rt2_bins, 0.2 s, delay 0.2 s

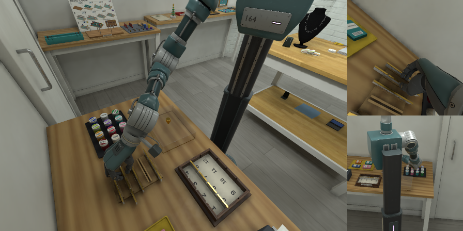R 603 -176 61, -1 1 -100, 93 -37 -1, 12, tips 15 33 124, 23 60 125, 6 60 125, -9 40 65, -21 39 59. Base. Camera 735 96 586, -61 -38 -69, -56 83 4

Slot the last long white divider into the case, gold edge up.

0 126 128 122 127 129 130 225 128 128 128 128 128 128 128 128 128 128 128 128 128 128 128 128 128 128
